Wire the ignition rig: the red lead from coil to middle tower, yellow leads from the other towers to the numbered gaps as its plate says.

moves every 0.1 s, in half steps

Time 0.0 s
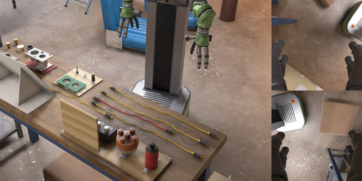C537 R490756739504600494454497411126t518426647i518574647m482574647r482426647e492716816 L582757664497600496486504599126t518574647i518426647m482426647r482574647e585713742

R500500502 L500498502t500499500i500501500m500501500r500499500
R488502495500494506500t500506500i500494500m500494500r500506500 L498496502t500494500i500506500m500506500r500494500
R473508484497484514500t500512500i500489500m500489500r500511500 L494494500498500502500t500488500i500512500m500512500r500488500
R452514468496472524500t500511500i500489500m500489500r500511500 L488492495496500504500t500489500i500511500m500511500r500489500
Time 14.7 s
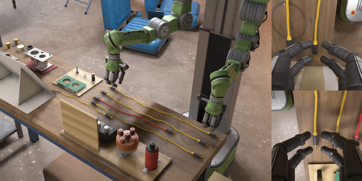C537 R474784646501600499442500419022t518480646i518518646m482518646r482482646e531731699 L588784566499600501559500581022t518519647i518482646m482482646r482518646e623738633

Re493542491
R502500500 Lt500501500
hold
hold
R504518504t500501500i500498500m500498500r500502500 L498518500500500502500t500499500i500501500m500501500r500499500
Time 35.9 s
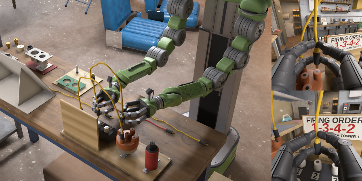C537 R461761565465497407406501535000t519492648i518508648m482513645r482489644e530767685 L489750540417497444444505583001t518507647i518490647m482489645r482513645e598761628

R499496492 L494496498
R502496498 L500496502
hold
hold
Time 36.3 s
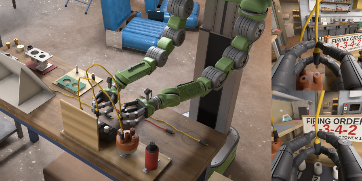C537 R461760563465497407406501535000t519492648i518508648m482513645r482489644e530766684 L488750540417497444444505583001t518507647i518490647m482489645r482513645e597760627

hold
R502498502
hold
hold
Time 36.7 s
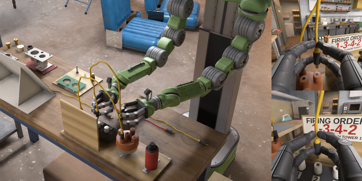C537 R461761563465497407406501535000t519492648i518508648m482513645r482489644e530766684 L488750540417498444444505583001t518507647i518490647m482489645r482513645e597760627

hold
R502508502 L504508500
R502518502 L504516500502500502500
R502520500 L502520500
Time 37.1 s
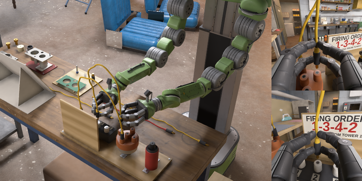C537 R461762563465497407406500535000t519492648i518508648m482513645r482489644e530767684 L488751540417498444444505583001t518507647i518490648m482489645r482513645e597761627

R502516500 L502518502
R502516502 L504516502
R502516502 L502514502
R500508496 L498510500
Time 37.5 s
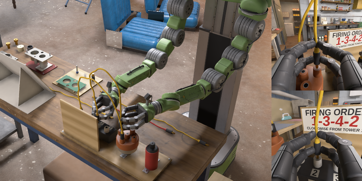C537 R461767563465497407406500535000t519492648i518508648m482513645r482489645e530769684 L488756539417497444444504583000t518507646i518490648m482489645r482513645e597763627

R499506492 L494508498
R500514496r500546462 L498512498
R500522500502500500500 L502518500500500498500
R500520500
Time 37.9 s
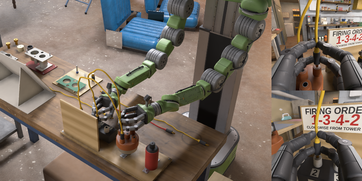C537 R461768563464497407407500536000t519492648i518508648m482513644r482489644e529770683 L488757539417497444444504583001t518507646i518490648m482489645r482513645e596764627

L500516498
hold
hold
hold
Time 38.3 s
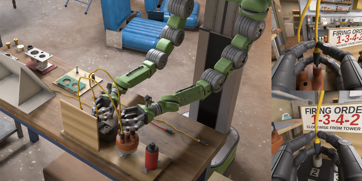C537 R461768563464497407407500536000t519492648i518508648m482513644r482489644e529770683 L488758539417497444444504582001t518507646i518490648m482489645r482513645e596764626

R500526500 L500524498502500496500
R498536498504500498500 L498534496
R496540496504500498500 L498542494504500496500
R496556496506500496500 L499554492505500492500
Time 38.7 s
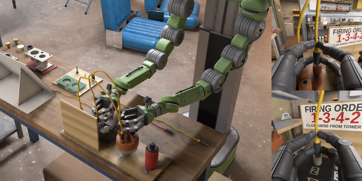C537 R461769563465497407407500535000t519492648i518508648m482513644r482489644e528770682 L488759539417497444444504583001t518507646i518490648m482489644r482513644e596764626

R494570494508500497500 L495568490
R492582493510500497500 L495580488507500490500
R493576491 L495576488
R493570491 L495570488
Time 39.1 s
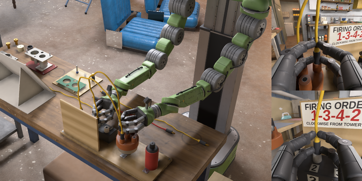C537 R461771563464497407407500536000t519492648i518508648m482512644r482489645e527771681 L488760539417497444444504582001t518507646i518490648m482489644r482513645e594764625

R496544496506500496500 L496544494504500494500
R500518498502500496500 L500518498502500498500
R500514498 L500514500
Rm500453463 L502514500
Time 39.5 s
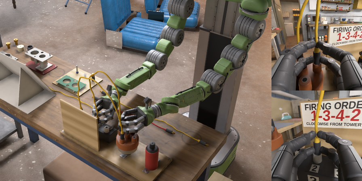C537 R461771563464497407407501536000t519492648i518508648m482512644r482489644e529771683 L488760539417497444444504582001t518507646i518490648m482489644r482513644e596765626

R500514498502500500500
R500514498 L502514498500500498500
hold
hold
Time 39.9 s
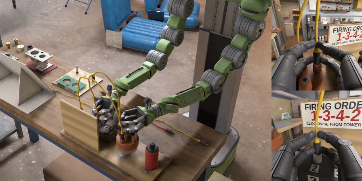C537 R461771563464497407407500536000t519492648i518508648m482512644r482489644e529771683 L488760539417497444444504582001t518507646i518490648m482489644r482513645e596765626

R500502498 L500506498
R500490498 L500498498
R500488498 L502498500
L502498500
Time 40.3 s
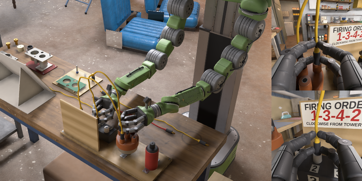C537 R461771563464499407407501536000t519492648i518508648m482512644r482489644e529770683 L488760539417498444444504583001t518507646i518490648m482489644r482513644e596765627

hold
hold
hold
hold
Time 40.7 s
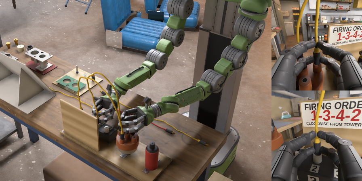C537 R461771563464499407407501536000t519492648i518508648m482512644r482489644e529770684 L488760539417498444444504583001t518507646i518490648m482489644r482513644e597765627

R502494500t500539470i500449453m500454465r500545464 Lt500463472i500551454m500545464r500455465
R502498502t500527482i500462472m500466480r500533479 L502500500t500476484i500538473m500533480r500466480
R502498502500500500500t500504495i500491493m500490497r500508497 Lt500498496i500510492m500509496r500490496
R502498504t500490499i500510499m500506502r500492502 L504500502t500512500i500491499m500493502r500506502
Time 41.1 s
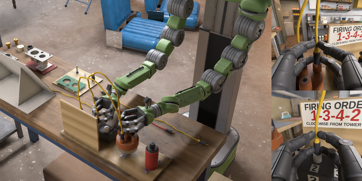C537 R461771563464499407407501536002t519490646i518509646m482513645r482487645e529770684 L488760539417498444444504583003t518509645i518490646m482488645r482514645e597765627

R504498506t500489500i500512500m500508502r500491502 L506500504500500500500t500513501i500489499m500491502r500507502
R507498509t500493501i500509501m500504502r500497502 L510498507t500509502i500491501m500494502r500503502
R512496523t500495501i500507501m500505501r500495501 L521494516t500505501i500493501m500494501r500505501
R517492539t500497500m500503500r500497500 L536490525t500502500m500497500r500503500
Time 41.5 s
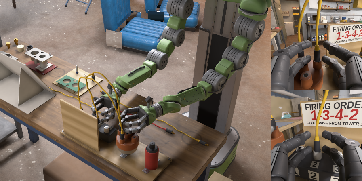C537 R462770566464499407407501536023t519481647i518519647m482519647r482481647e531771686 L491760541417498444444504583024t518520647i518480646m482480647r482520647e599766629

R521486562506496502500 L555486538500504496500i500498501m500498500r500502500
R524482580514490505500i500501500 L569482547501508486500
R519478596529480510500 L582484554500516468500
R510478603545470515500 L588488557502526452500
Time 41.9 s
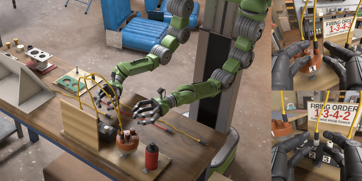C537 R467767584474512404404490525026t519479647i518521647m482521647r482479647e536772698 L506758552414513451452512587026t518521647i518479647m482479647r482521647e610770636

R499482596555464518500 L581494548502532444500i500500499
R490488583557462518500 L569500541502534442500
R484492573559460518500 L558506534503534440500
R483496567559460518500 L552510530503532440500
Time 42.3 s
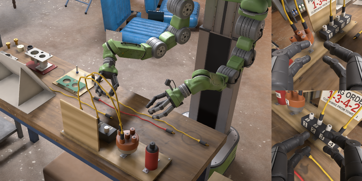C537 R465766602495549413404473490026t519479647i518521647m482521647r482479647e528762701 L521759561418550472482525595026t518521647i518479646m482479647r482521647e615763634

R481498561559462518500 L548512528503532440500
R482500557559462518500 L544516525503534438500
R480504551561460519500 L538518523503534438500
R479510545561460519500 L535524521503534440500
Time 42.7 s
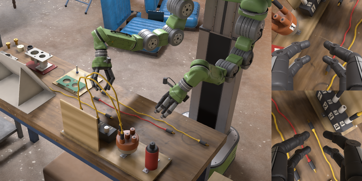C537 R462768613506577437414472457026t519479647i518521647m482521647r482479647e516746694 L529764566439578487512525596026t518521647i518479646m482479647r482521647e610750628

R479518541559462518500 L531532518503534440500
R481522537557464518500 L525538518503532440500
R486530531553466518500 L521542516502528444500
R488536523547468516500 L517546513502526450500
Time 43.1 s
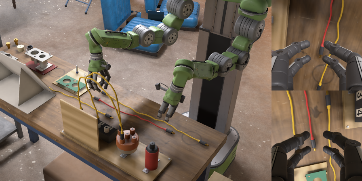C537 R456775623506598480436489424026t519479647i518521647m482521647r482479647e510734684 L536774570480598500545509589026t518521647i518479646m482479647r482521647e600738624

R493540516539474513500 L513548511501522460500
R497538510529482510500 L508544507500516472500
R500532506516492507500e499504484 L506534504501508484500e480512495
R502522502e500498494 L504522504e490516495
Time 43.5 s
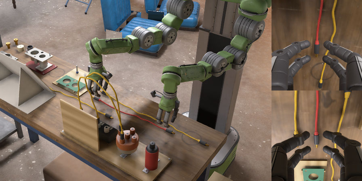C537 R455783625502600499445500417026t519479647i518521647m482521647r482479647e510733678 L538783571499600502555499584026t518521647i518479646m482479647r482521647e593737623

R504510502 L504510502
R504500502500500500500
hold
hold
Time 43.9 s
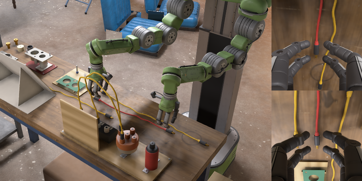C537 R455784625502600499445500417026t519479647i518521647m482521647r482479647e510733678 L538784571499600502555499584026t518521647i518479646m482479647r482521647e593738622

hold
hold
R502516500500498502500t500502499i500496499m500497499r500504499 L502520502498500500500t500498500i500502500m500503499r500496499
R502536500t500508497i500487496m500488496r500512496 L502540502t500491497i500512496m500513495r500486495
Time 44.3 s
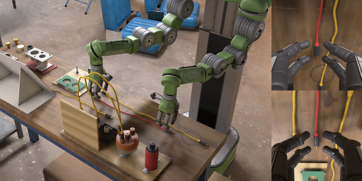C537 R455787625501600499445500416023t519480646i518519646m482520646r482481646e510734678 L538787571499600501555500584024t518520646i518480646m482481646r482519646e593739623

R504540500t500503500i500496499m500496499r500504499 L502542502t500498499i500503499m500504499r500496499
R502532502t500509498i500488496m500488496r500512496 L502532500500500502500t500491497i500513496m500513496r500487496
R504522502t500500502i500500502m500501502r500500502 L504524500t500502502i500497503m500496503r500503503
R504516502t500502501i500500502m500500502r500500502 L504516502t500499502i500500502m500499502r500500502
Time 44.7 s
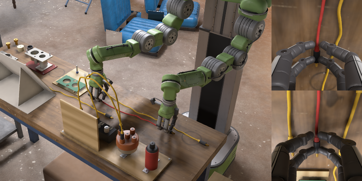C537 R455793625501600499446500416006t519487645i518510644m482511644r482490644e510738678 L537793571498600501555500584009t518513645i518489644m482489644r482511644e594744623

Rt500502502i500500503m500506503r500494503 L504512502t500500502i500500503m500494503r500505503
R502506498t500504500i500497501 Lt500496501i500503501r500503501
R502504498t500505500i500495500 Lt500495500i500505500
R502500500t500505500i500494500 L502502500t500495500i500506500
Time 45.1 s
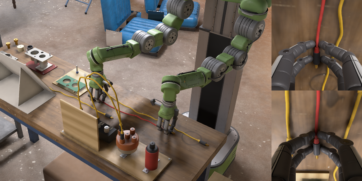C537 R455794625501600499445500416004t519490647i518509647m482516647r482484647e510739678 L538794571499600501555500584007t518511647i518489647m482484647r482516647e594744623

Rt500505500i500494500 Lt500494500i500506500
Rt500506499i500493499 Lt500495500i500506500
R502500502t500505499i500492499 L502500502t500493499i500507499
R502500502t500515493i500479489m500483493r500517493 Lt500485492i500521489m500519492r500481492
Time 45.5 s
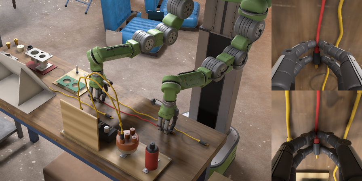C537 R455794625501600499445499416002t519490648i518508649m482516646r482484647e510739678 L538794571498600501555500584002t518509648i518491648m482484647r482515647e594744623

Rt500530482i500460472m500462478r500538478 Lt500470481i500540472m500539477r500461477
Rt500541469i500448450m500451461r500549461 Lt500459468i500552450m500550459r500450459
Rt500541468i500447449m500452460r500548460 Li500552450m500549459r500451459
Rt500541468m500452460
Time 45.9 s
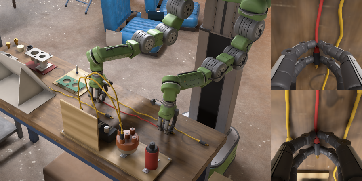C537 R455794625501600499445499416000t519491648i518508648m482512645r482489645e510739678 L537794571498600501555500584000t518508647i518492647m482488645r482512645e594744623

R504496502 L502496502i500552451m500548460
R504480502498502500500 L502482502500500502500
R504460500492506499500 L500460500499496508500
R506438502478518498500 L500438498500490520500
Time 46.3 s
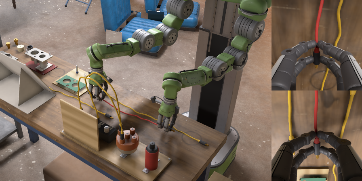C537 R455790624501600496444498417000t519491648i518508648m482512645r482489645e511738679 L537791571496600501554502584000t518508647i518492647m482488645r482512645e595743623

R510426505466528497500 L496426498502486532500
R514426505456534497500 L492426497503482540500
R516432503452538496500 L488430493505480542500
R518438501452538496500 L483438491505478544500
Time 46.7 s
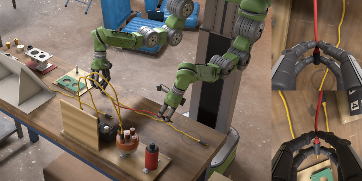C537 R458773624497592462423474442000t519491648i518508648m482512645r482489645e516740691 L534773569465594500538514591000t518508647i518492648m482488645r482512645e602742624

R518444499452538496500 L477442488503478544500
R520448498454536497500 L473448488503482542500
R522452498460530497500 L471450488503484538500
R522458498468524498500 L473458488502486530500
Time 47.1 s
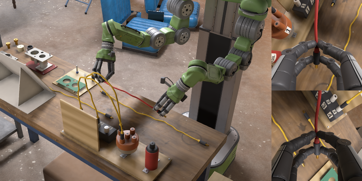C537 R461762623486576437412462473000t519491648i518508648m482512645r482489645e526747701 L526762567439579495519521596000t518508647i518492648m482488645r482512645e607745625

R522466498476518498500 L475464488500488522500
R516476497484512499500e515508509 L481476491501494514500e495508492
R510486499492506497500 L486484495499496508500
R506492498 L494492498500498504500
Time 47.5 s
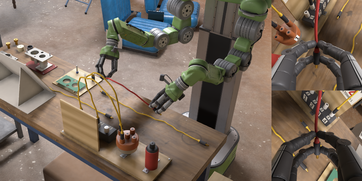C537 R464757622482570431409461484000t519491648i518508648m482512645r482489645e531750705 L522757564433574492513522597000t518508647i518491648m482488645r482512645e606747623

R504494500498500500500
hold
hold
hold
hold
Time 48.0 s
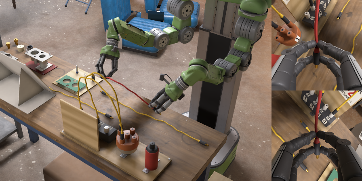C537 R464757622482569430409461485000t519491648i518507648m482512645r482489645e531750705 L522757564432573492513522597000t518508647i518491648m482488645r482512645e606746623

B505507507
B513519520
B521532532
B525540540
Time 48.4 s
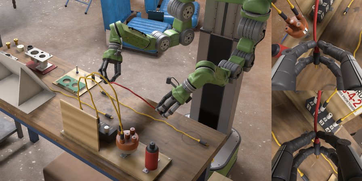C537 R471757608486569429410461480000t519492648i518507648m482512645r482489645e535750692 L532756553433574488508522597000t518508647i518491648m482488645r482512645e614746615

B526542541
B523536536
B516525525
B506510511
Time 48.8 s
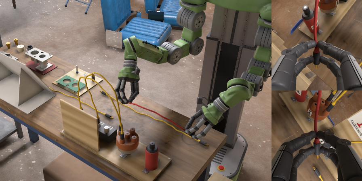C537 R493757573492570429413460470000t519492648i518507648m482512645r482489645e545750668 L559758526434573482497521598000t518508647i518491648m482488645r482512645e632747599

hold
hold
hold
hold
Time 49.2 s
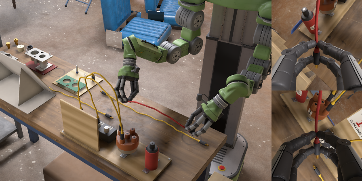C537 R491756577493569428413461471000t519492648i518507648m482512645r482489645e545750668 L558756529435573481497522597000t518508647i518491648m482488645r482512645e632747600

hold
hold
hold
hold
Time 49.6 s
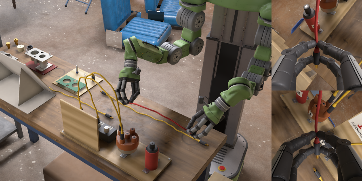C537 R492757575493570429413461470000t519492648i518507648m482512645r482489645e545750667 L559757527434573482497522598000t518508647i518491648m482488645r482512645e633746599

hold
hold
hold
hold
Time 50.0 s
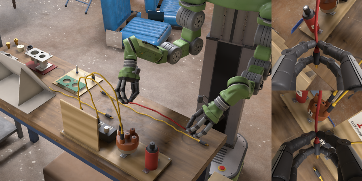C537 R492757575493570428413461470000t519492648i518507648m482512645r482489645e545750667 L559757527434573482497522598000t518508647i518491648m482488645r482512645e632746599

hold
hold
R500486498498502500500 L502480502500498506500
R499476492494506500500e493504491 L498464500499492516500e502496498
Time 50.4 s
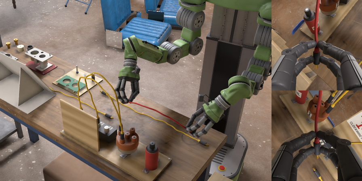C537 R492755574492569428413461472000t519492647i518507648m482512645r482489645e545749667 L558754527432571481495522597000t518508647i518491648m482488645r482512645e633746599

R496472474480516497500 L492458495496484532500
R493474455466526493500 L486460493495478546500
R494478445457534491500 L481464491494474558500
R497482440451540488500 L475472490493472564500
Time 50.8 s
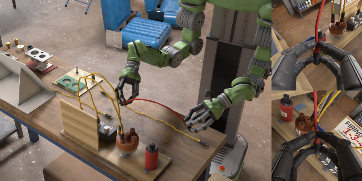C537 R490750564480550416407463500000t519492647i518507648m482512645r482489645e547755667 L554746525417543466471519594000t518508647i518491648m482488645r482512645e637755605

R503490440447544488500 L471482492493472562500
R512496443445546490500 L468490496493472560500
R528500452447546490500 L464498503494474554500
R543502461449542490500 L459504511495478546500
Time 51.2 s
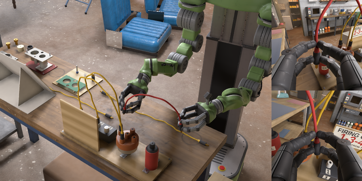C537 R492748552454519414412480543000t519492647i518507648m482512645r482489645e556765668 L546743523415507448448506585000t518508647i518491648m482488645r482512645e638768615

R551506462450538492500 L455506515496486530500
R549510458454536493500 L453508514497494514500
R536506453462528493500 L442508504498498506500
R510502451478516496500 L425508480
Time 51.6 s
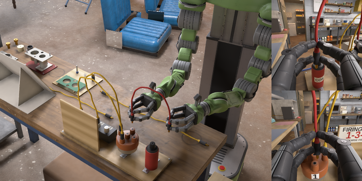C537 R500749543436499424423500564000t519492647i518507648m482512645r482489645e561773663 L534744524417497444444502583000t518508647i518491648m482488645r482512645e634770617

R485502455 L422504466
R476502466 L436500467
R479500480 L456498475
R487496491i500450451 L475496484
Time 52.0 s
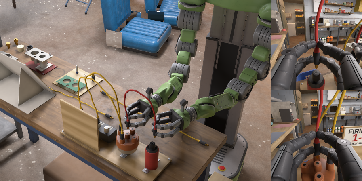C537 R495750535434498425424501566000t519492647i518506647m482512645r482489645e559771655 L522745517417497444444502583000t518508647i518491648m482488645r482512645e624765609

R494496496 L488498493
hold
L500498500
hold
